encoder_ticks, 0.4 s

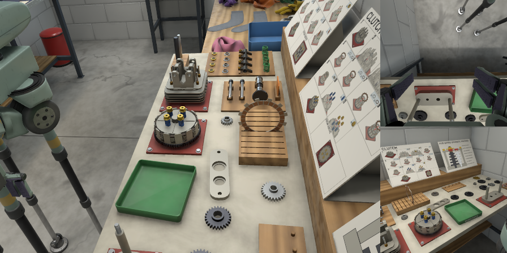R joints 120 105 -61 103 113 -114 -9, 396 -395 183, 0 0 -100, 0 100 0, 120. Torso joints 594. Base. Camera 869 -716 691, -18 77 -61, 98 16 -9
3411,3241,1352,3214,3329,757,1950,120,594,0,0,2048

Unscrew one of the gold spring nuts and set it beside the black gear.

3413,3241,1354,3215,3329,756,1949,120,594,40,0,2048
